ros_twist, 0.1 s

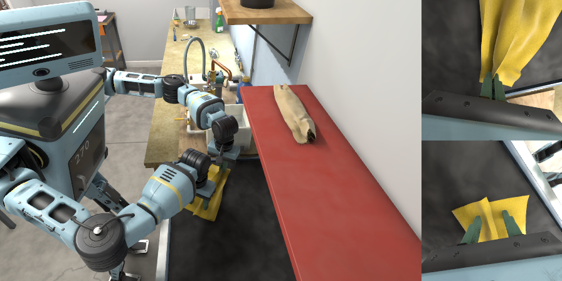R 507 -120 14, 2 -1 -100, -93 36 -2, 46. L 583 38 26, 0 -1 -100, -94 35 0, 2. Base. Camera 590 -599 746, -6 74 -67, 100 9 0

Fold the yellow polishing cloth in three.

right_twist: {linear: {x: 0.001, y: -0.004, z: -0.003}, angular: {x: 0.00, y: 0.00, z: 0.00}}
right_gripper: {position: 0.040}
left_twist: {linear: {x: 0.000, y: 0.000, z: 0.000}, angular: {x: 0.00, y: 0.00, z: 0.00}}
left_gripper: {position: 0.000}
cmd_vel: {linear: {x: 0.000, y: 0.000}, angular: {z: 0.00}}
